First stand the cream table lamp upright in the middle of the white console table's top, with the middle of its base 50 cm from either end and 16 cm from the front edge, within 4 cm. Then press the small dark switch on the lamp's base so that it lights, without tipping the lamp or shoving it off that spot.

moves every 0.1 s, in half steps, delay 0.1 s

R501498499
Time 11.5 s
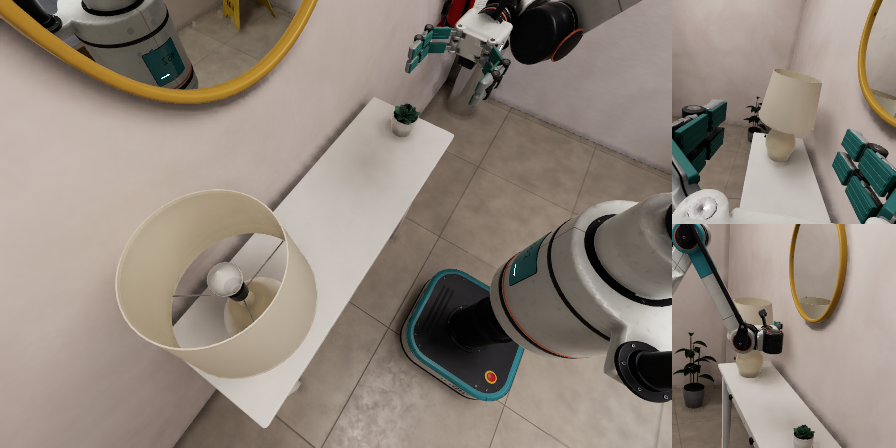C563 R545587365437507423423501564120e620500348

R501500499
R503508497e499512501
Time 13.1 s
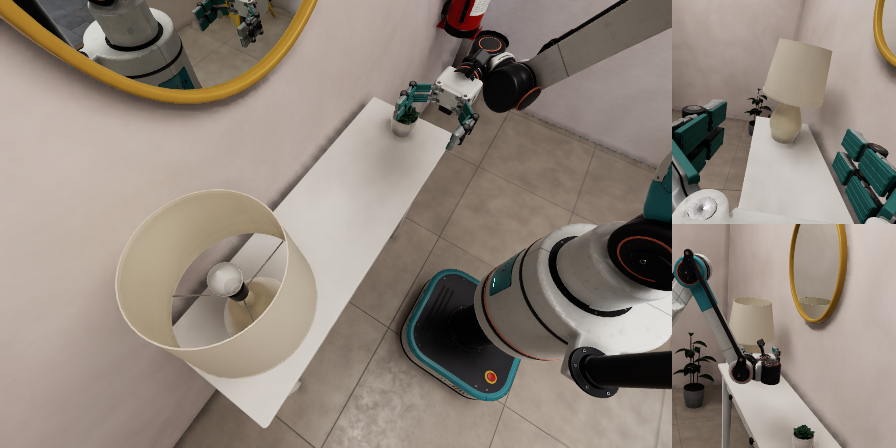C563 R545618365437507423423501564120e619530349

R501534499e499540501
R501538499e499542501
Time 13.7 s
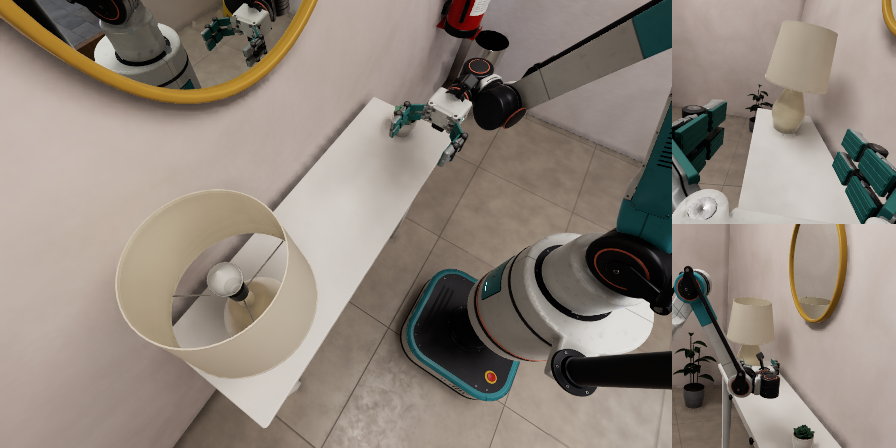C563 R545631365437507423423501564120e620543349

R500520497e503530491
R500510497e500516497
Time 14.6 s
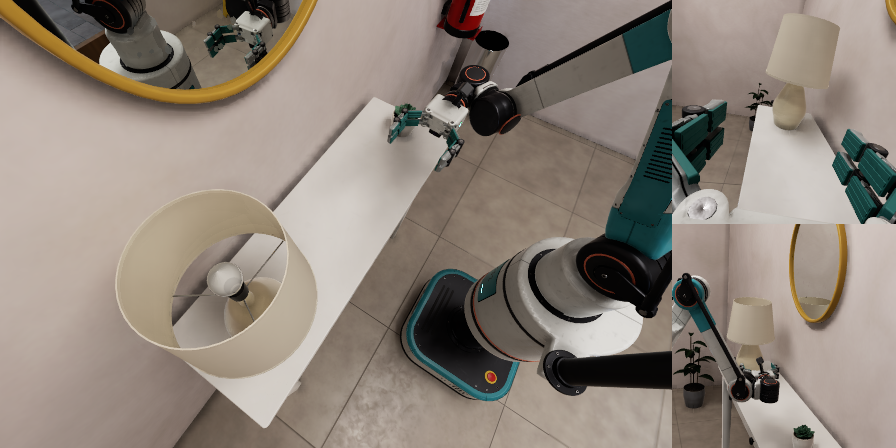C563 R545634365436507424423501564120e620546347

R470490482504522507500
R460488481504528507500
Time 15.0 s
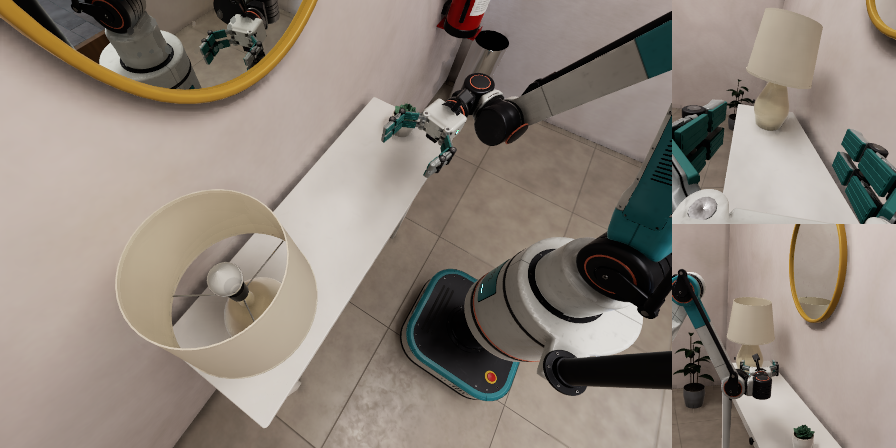C563 R537632362423506437437496577120e621542340

R454488476506536508500
R454488478506536508500
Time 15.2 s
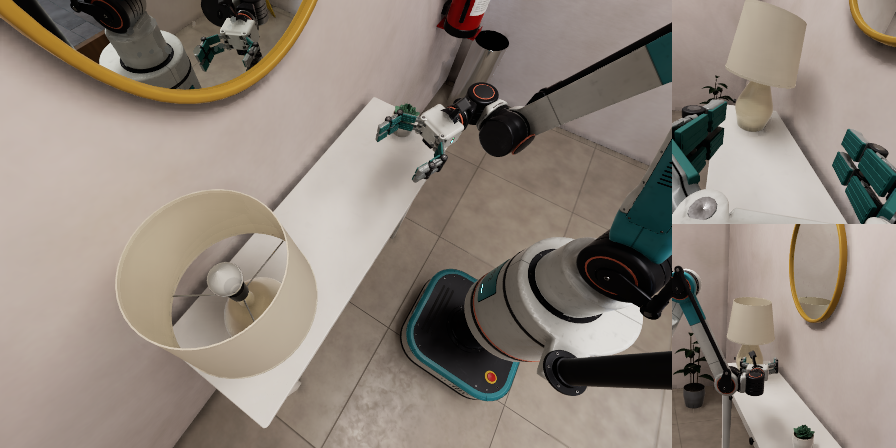C563 R530631358413504451451491587120e622541335

R454488478506536508500
R457488478506536508500
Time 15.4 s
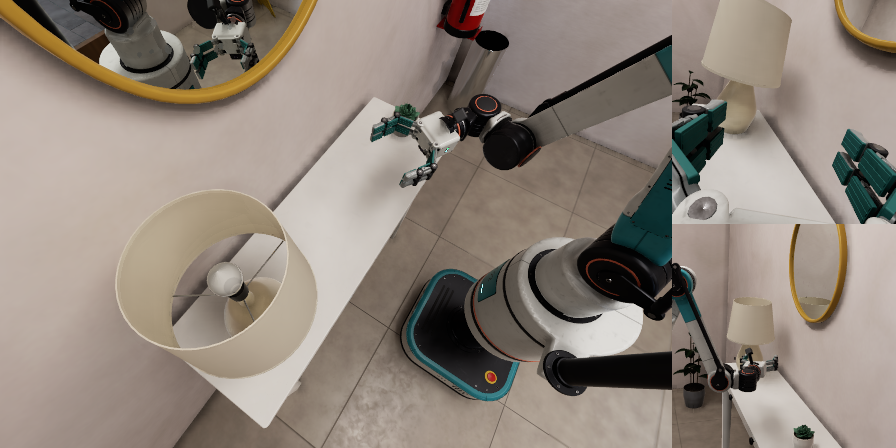C563 R526630357408503460460488591120e622539331

R457488478507536507500
R458490477506536506500
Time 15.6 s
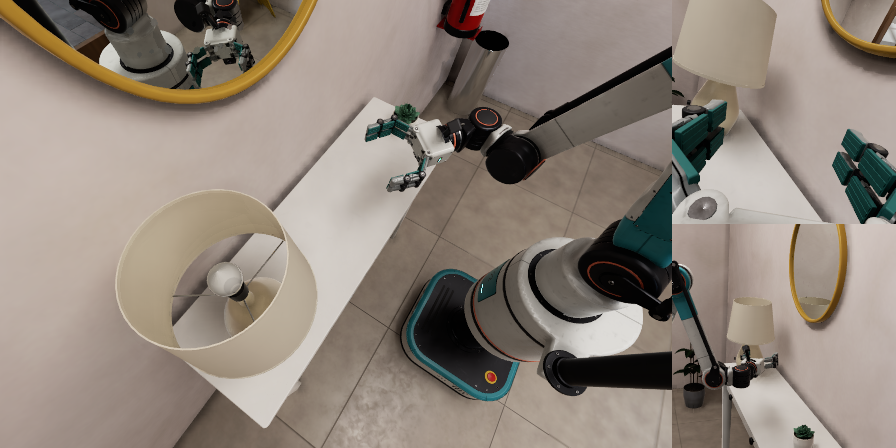C563 R520629354403501476476484596120e621538326

R458492477506536506500
R460492475506536506500
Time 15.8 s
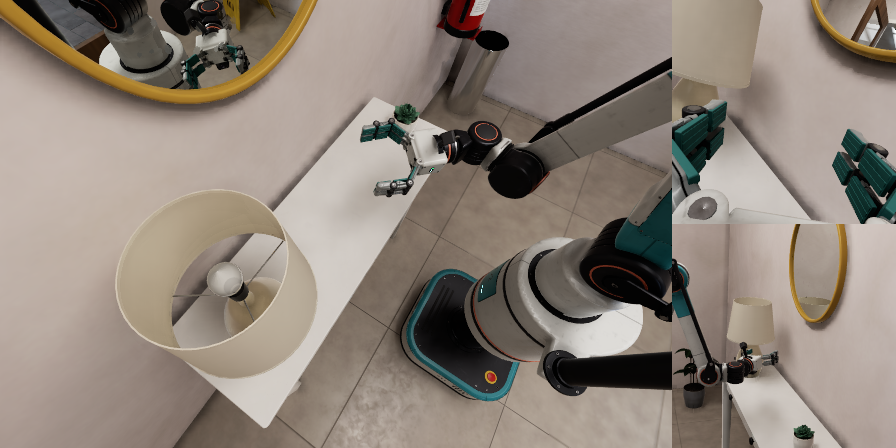C563 R516628352401500486486483597120e620537322

R461496474506538503500
R464500474506538500500
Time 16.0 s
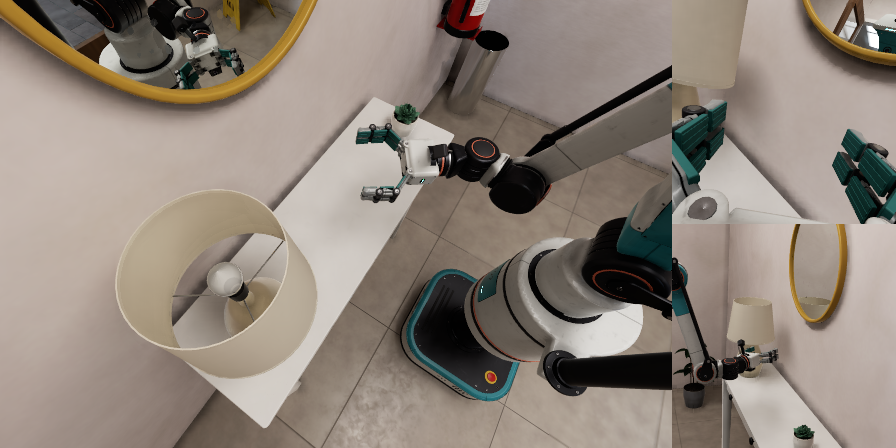C563 R511628349400498500500480598120e618537318

R465506473506536497500
R468510470504534496500
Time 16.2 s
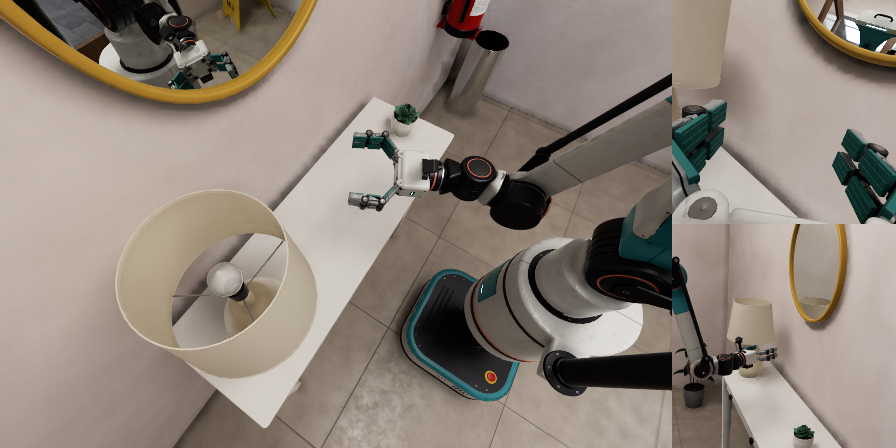C563 R507629346401498514514478596120e616537314

R474518467501532493500
R479526467501528490500
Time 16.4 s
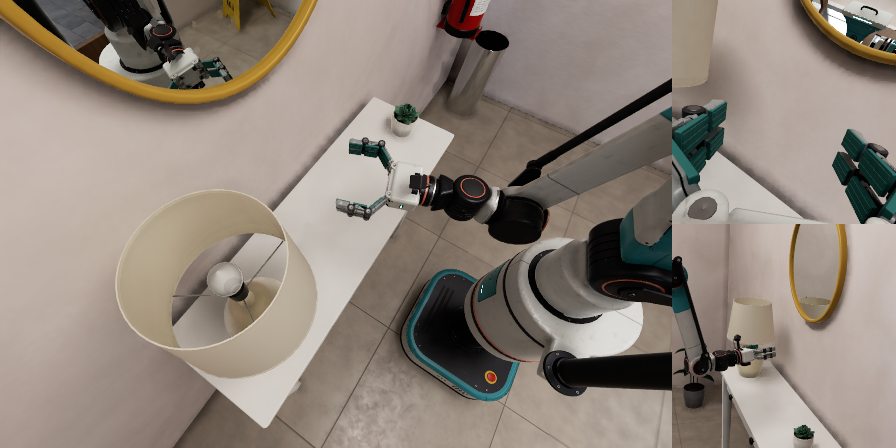C563 R503630343404500527526476593120e613538310

R483536459500528486500
R486546451498528482500
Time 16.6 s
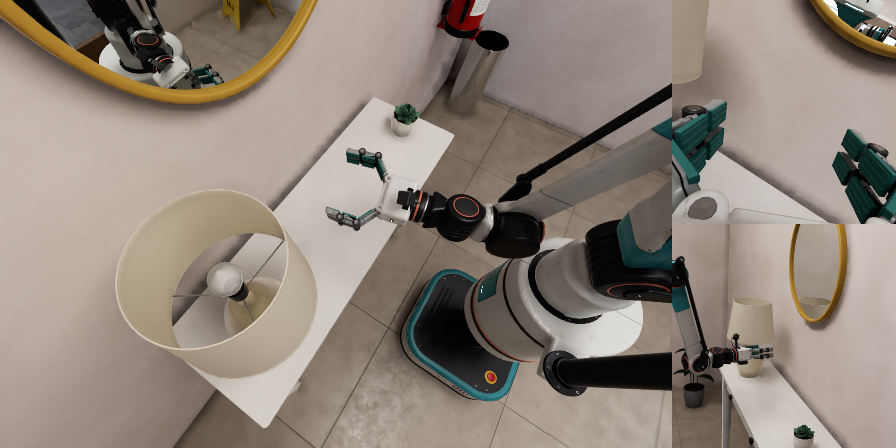C563 R501634339407504538536474590120e609539306

R490554438497528480500
R494556425497528480500
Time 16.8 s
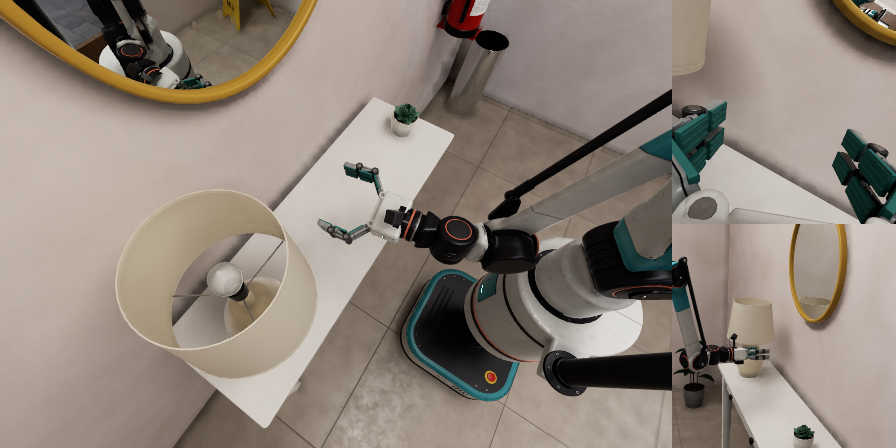C563 R499641331414512550545472584120e604541301

R499550414495524485500
R501540407494520492500
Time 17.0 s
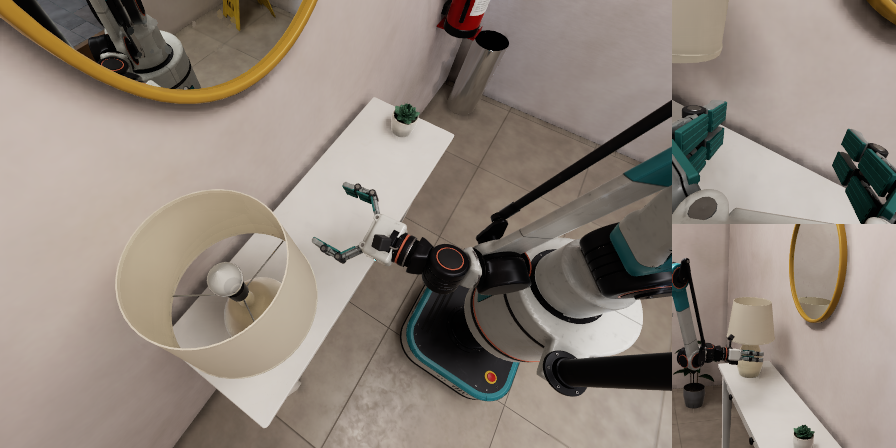C563 R499648321421518558552470580120e599543294

R498530404496516499500
R495522401497514503500
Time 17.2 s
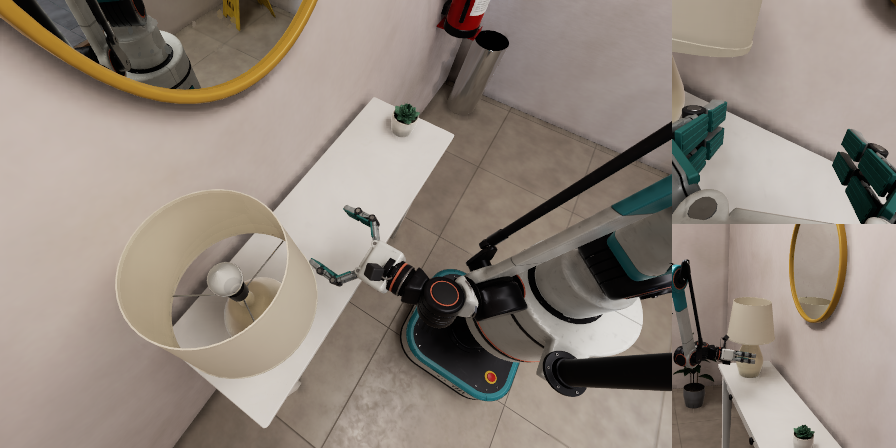C563 R499651313424519562556470578120e595546286

R493514400497512506500
R491508400497510511500
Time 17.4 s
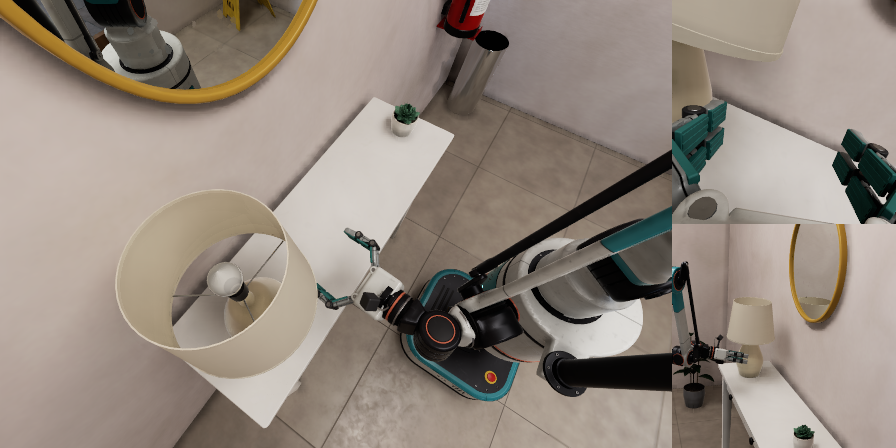C563 R498653302427518566560472575120e592550278

R486504398498510514500
R483500399499512516500
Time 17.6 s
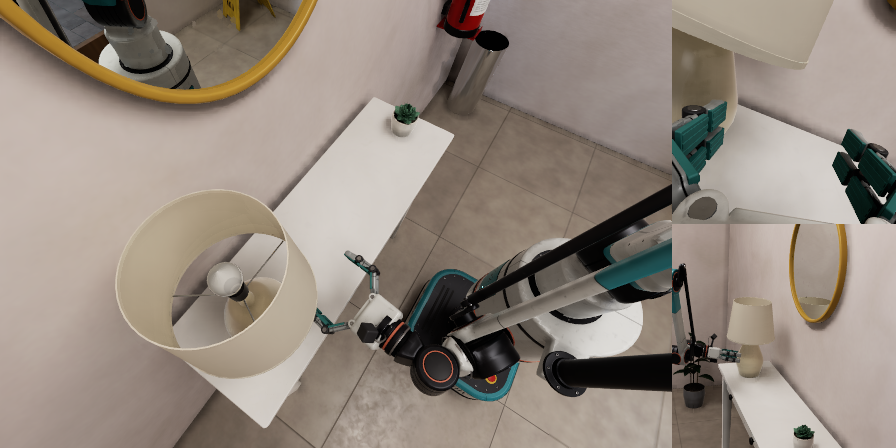C563 R497654290429515569564475572120e590554271

R481496399499512518500
R476490400499510521500
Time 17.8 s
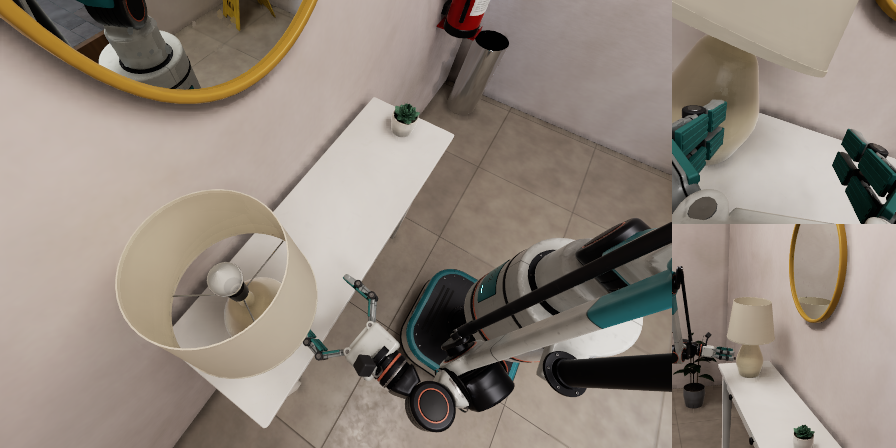C563 R495655279431511572569480569120e588558264

R474482406499510521500
R474478412500510520500
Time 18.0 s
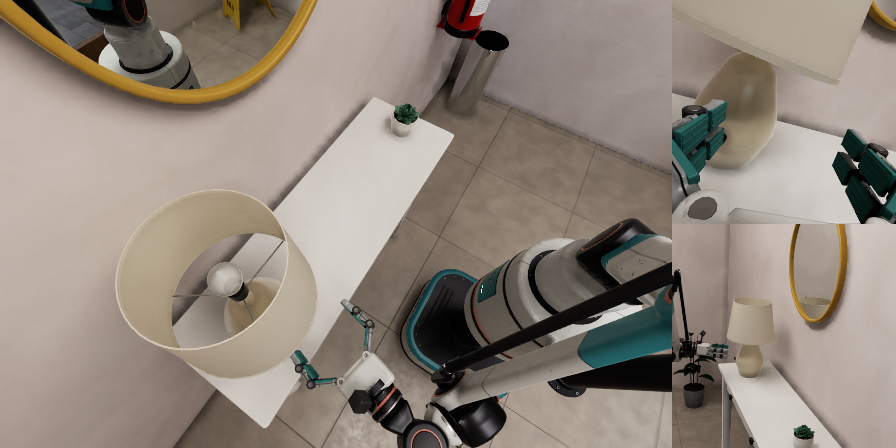C563 R492654267434506575574486566120e586562258

R476476424500508520500
R477476437500508517500
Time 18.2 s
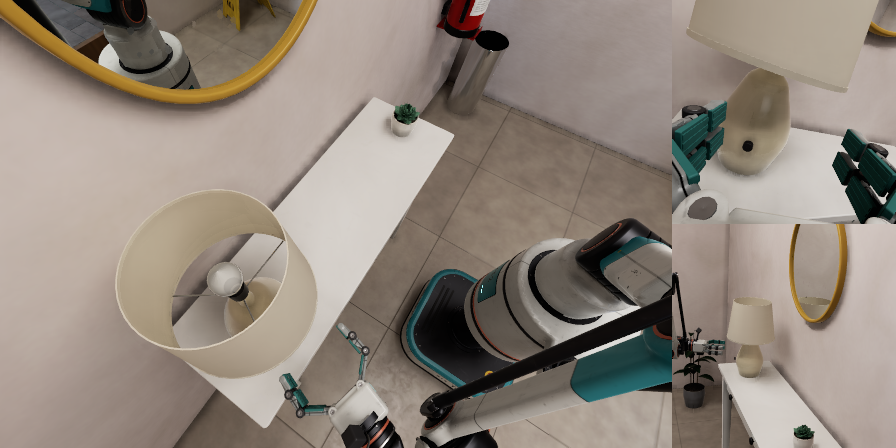C563 R489651256437500578578493563120e585566253

R483478454500506514500
R489482465500504511500
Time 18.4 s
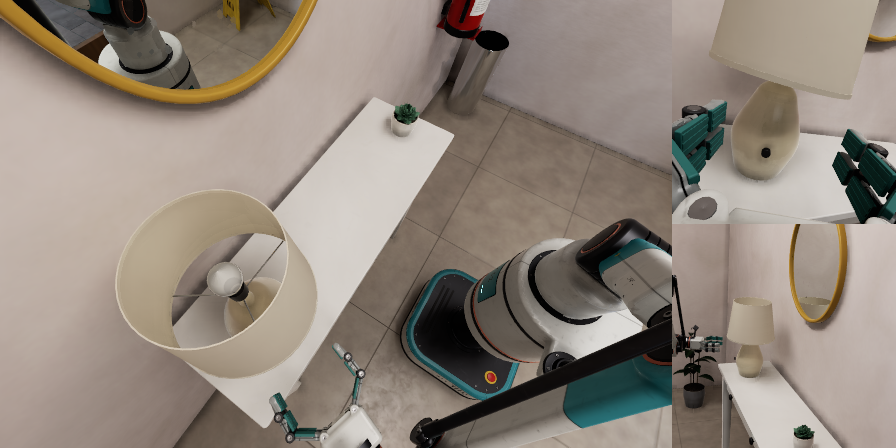C563 R487649251439498580580496561120e584569250

R495488479502502507500
R498494493
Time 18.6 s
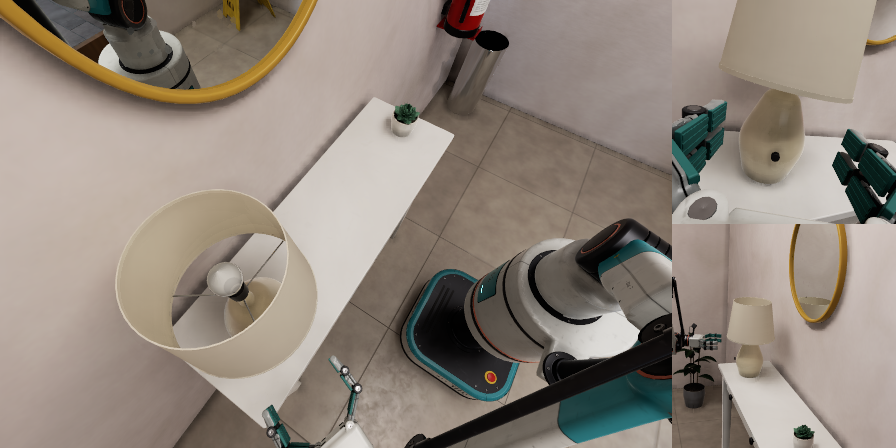C563 R486648247441495580581499559120e584570249

hold
R501496501
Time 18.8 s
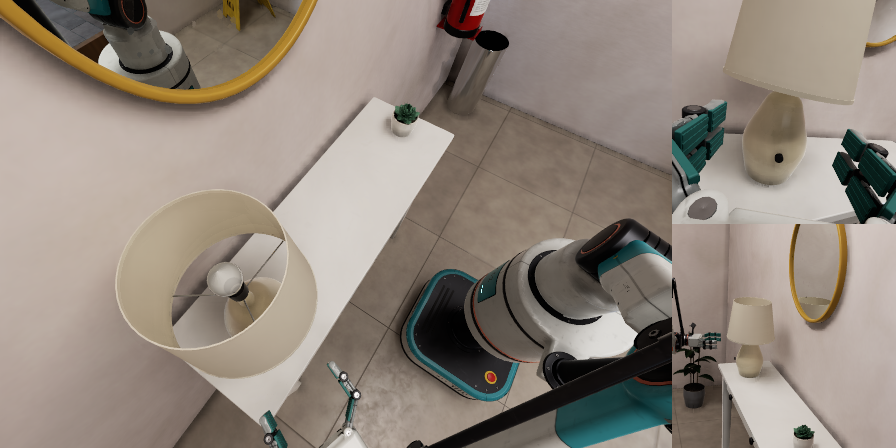C563 R485647247441495580581499559120e583571249

hold
hold
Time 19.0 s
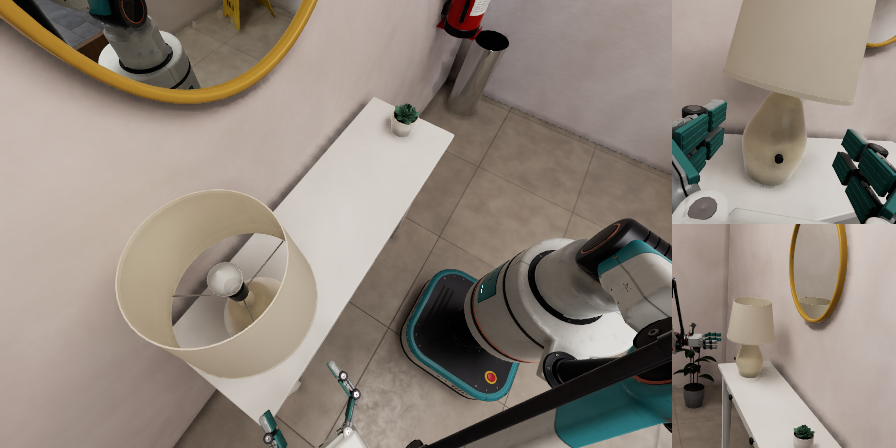C563 R485647247441495580580499559120e583571249

R504496501
R504494501
R504494501
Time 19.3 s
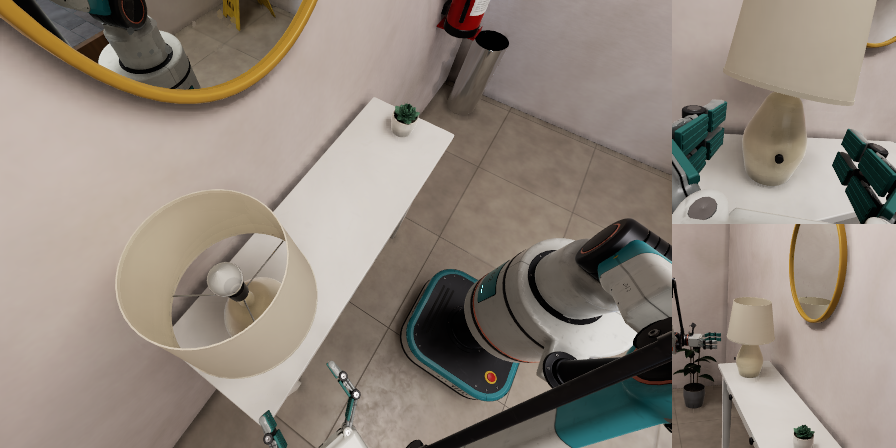C563 R485647247441495580580499559120e584570249

hold
hold
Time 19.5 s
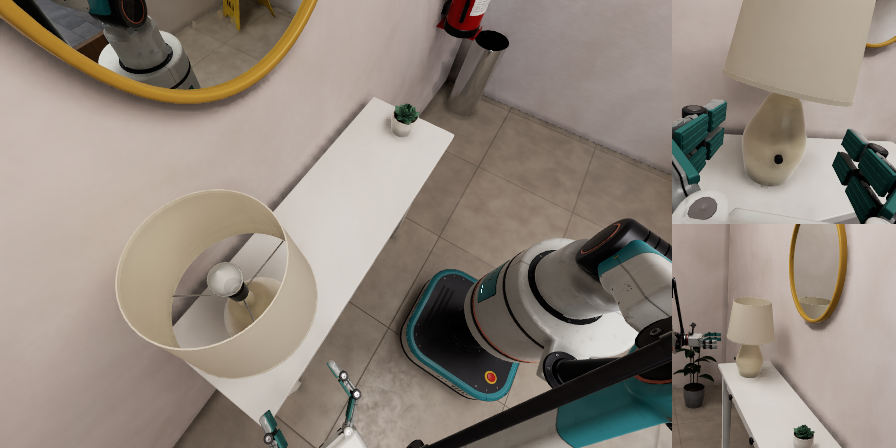C563 R486647247441495580580499559120e584570249

R492500517504500504500
R477502539509500508500
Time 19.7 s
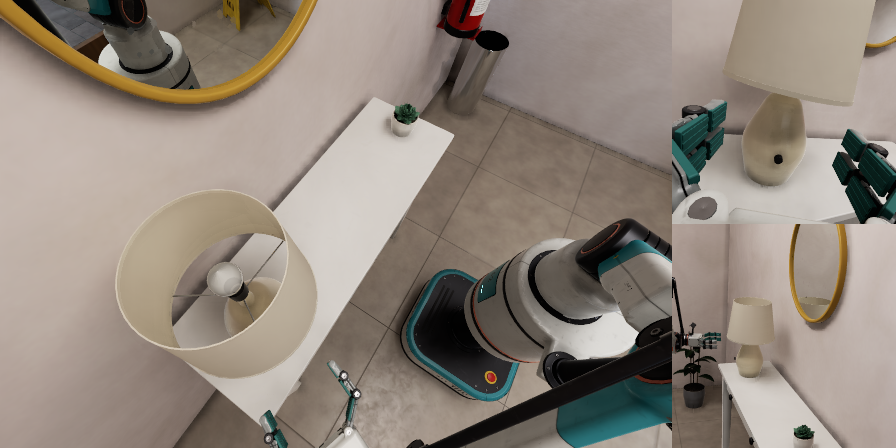C563 R484647250441492580580500559120e583571249

R463504559512500511500
R456500572517500514500
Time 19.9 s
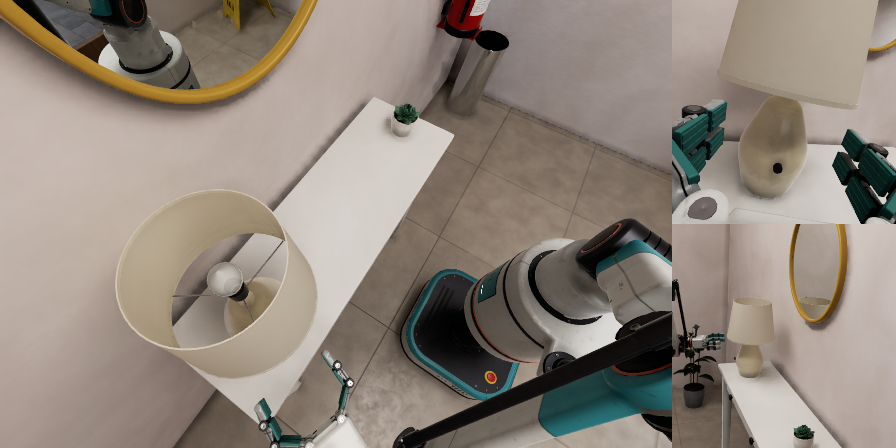C563 R480648255441487580580500559120e578574251

R454492575520500516500
R455482570520500516500
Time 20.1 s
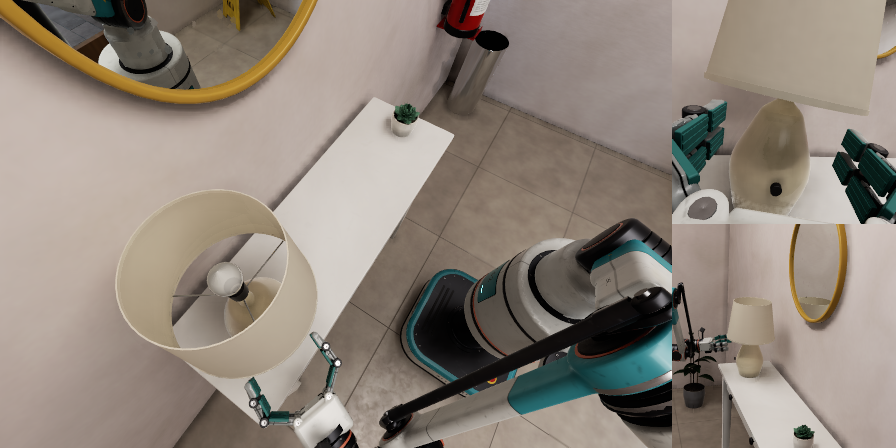C563 R473647265443475578581501559120e573578255

R462472560520498514500
R467466552520498514500
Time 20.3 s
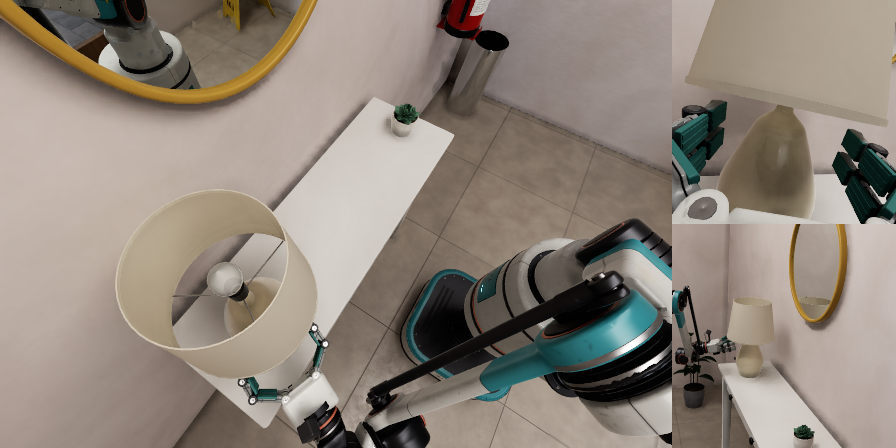C563 R470645270443468576580500560120e568580258

R473462543517500514500
R478462534514500511500
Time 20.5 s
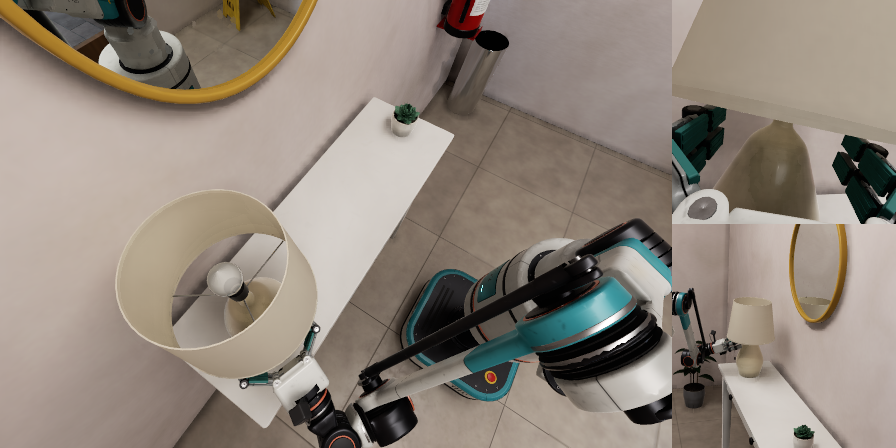C563 R466641275445460574580500560120e566581262

R484466526512500508500
R489470520509500508500
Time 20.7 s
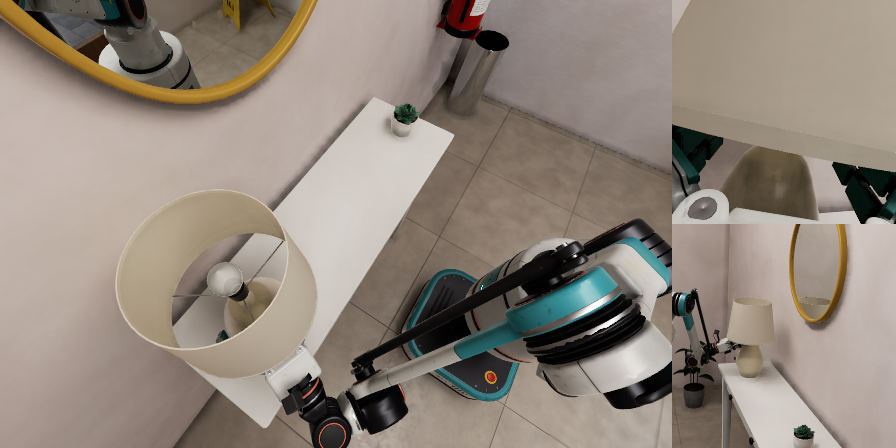C563 R463637279447454572580500560120e564581264

R492476514506500506500
R496482510506500503500
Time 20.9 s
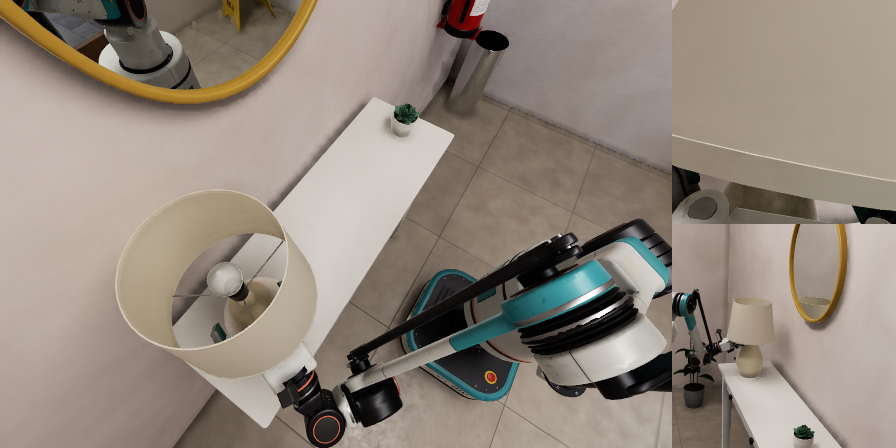C563 R462635280448453571580501560120e564581266

R500488506
hold
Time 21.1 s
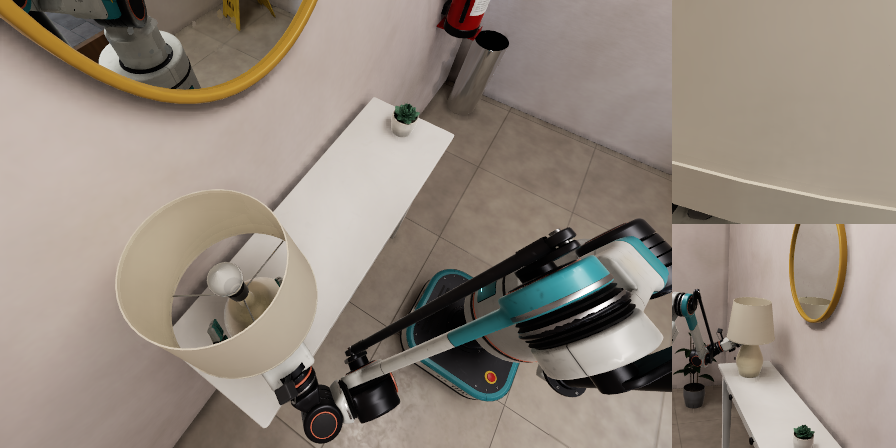C563 R462634281448451570580500560120e564581267

R503496500
R503496500499500501460
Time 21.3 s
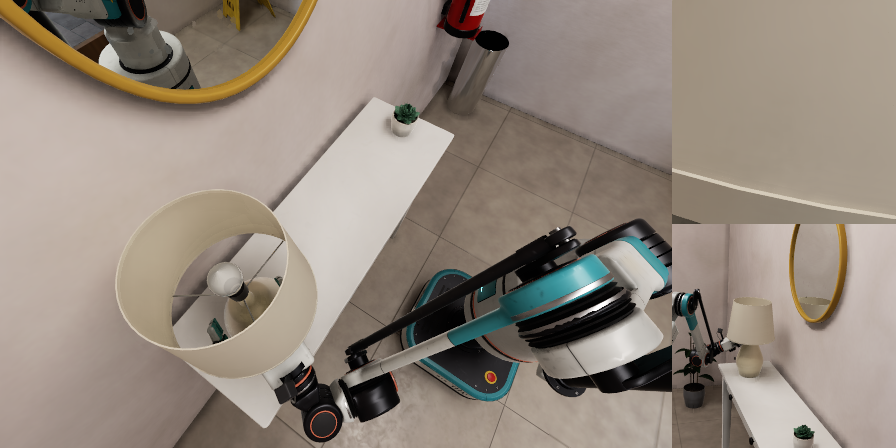C563 R462634281448451570580500560120e564581267

R503496500499500501460
R503496500500500500460
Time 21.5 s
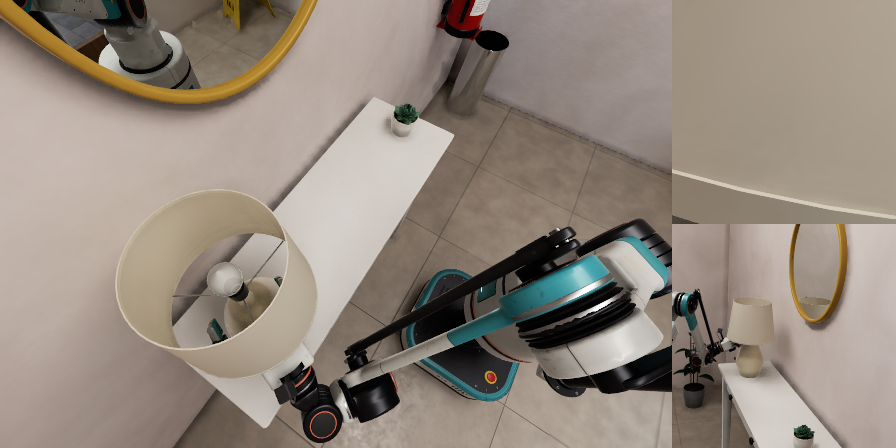C563 R462634281448451570580501560118e564581267

R503496500500500500460
R503496500500500500460
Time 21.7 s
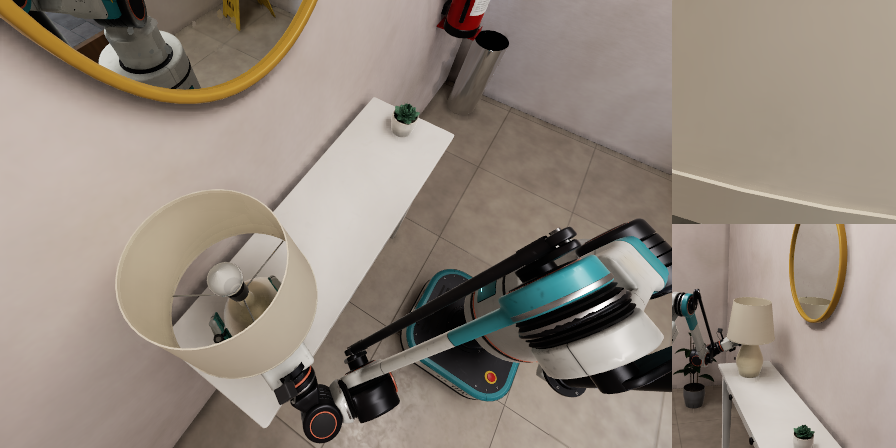C563 R462634281448451570580500560081e564581267

R503496500501500501460
R504496501501500501460
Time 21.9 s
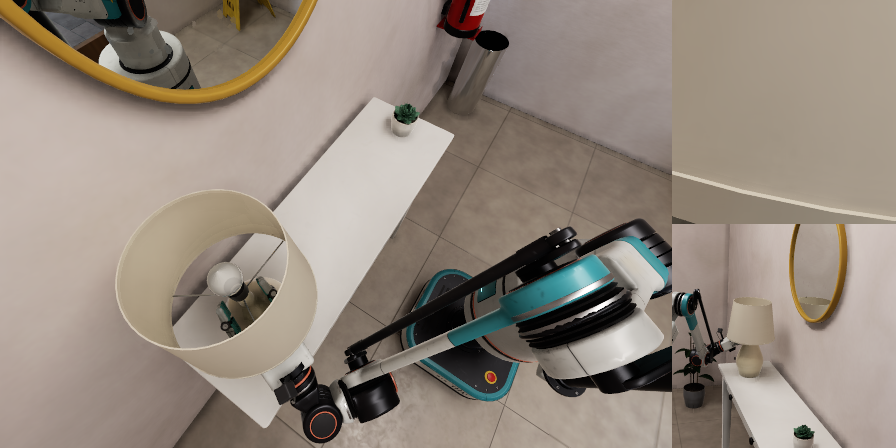C563 R462634281448451570580500560051e564581267

R503498503500500500460
R501498501500500500470
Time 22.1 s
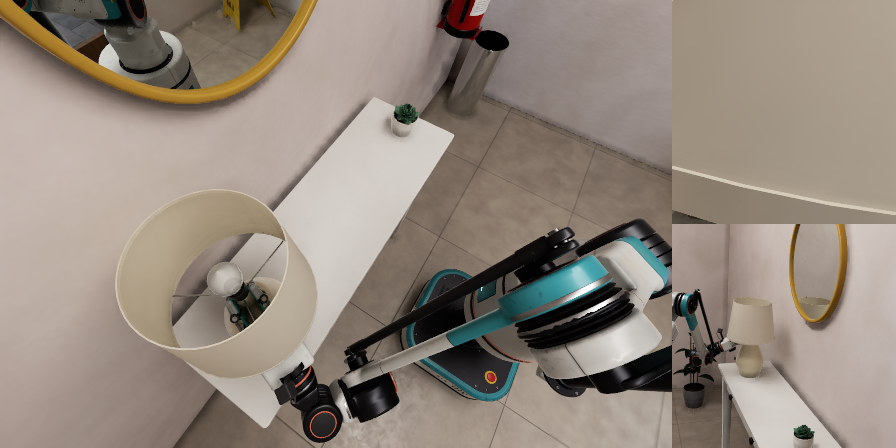C563 R462634281448451570580500560029e563581267

hold
hold
hold
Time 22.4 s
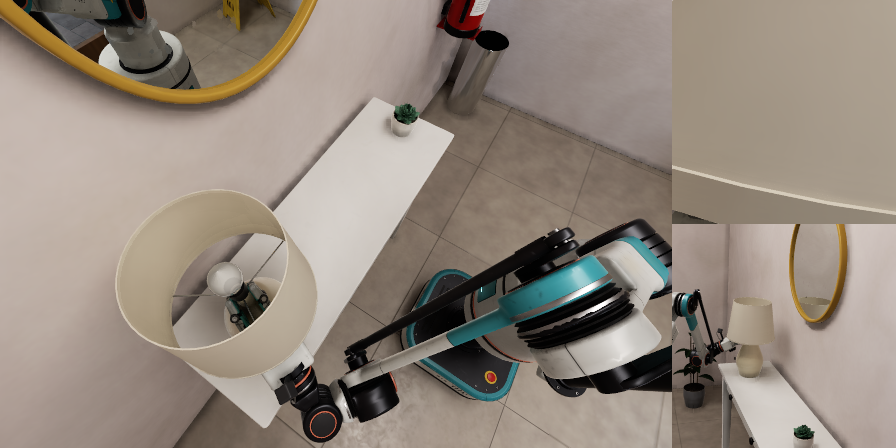C563 R462634281448451570580500560029e563582267

R503492500
R503484500
R504474501
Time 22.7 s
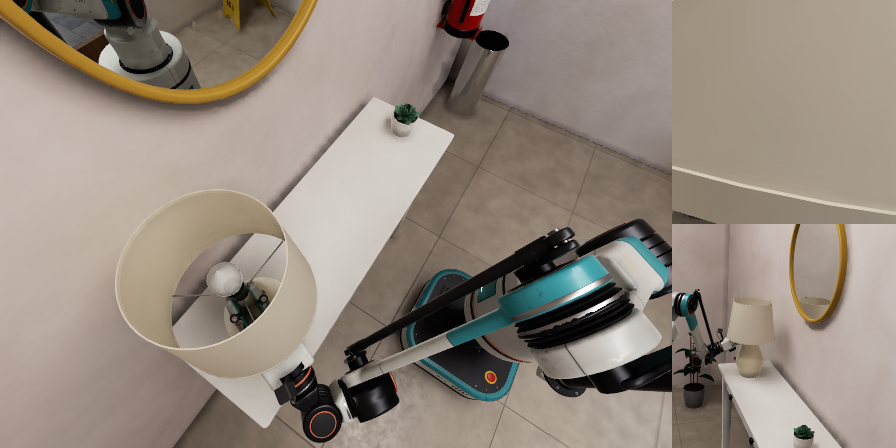C563 R462633281448452570580500560029e564581267

R504466501
R504466501
